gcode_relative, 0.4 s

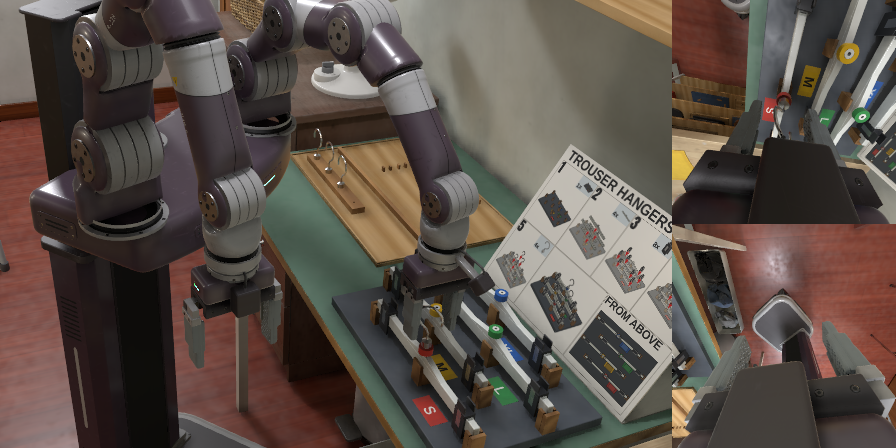R 310 -279 211, 0 0 -100, -52 -85 0, 94. L 492 -15 136, 0 0 -100, 62 79 0, 56. Base. Camera 780 -980 931, -36 76 -53, 89 46 6

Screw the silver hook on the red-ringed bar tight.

T2 G91 G1 X0.3 Y-0.4 Z0.1 A0.1 B0.2 C0.4 S15.9
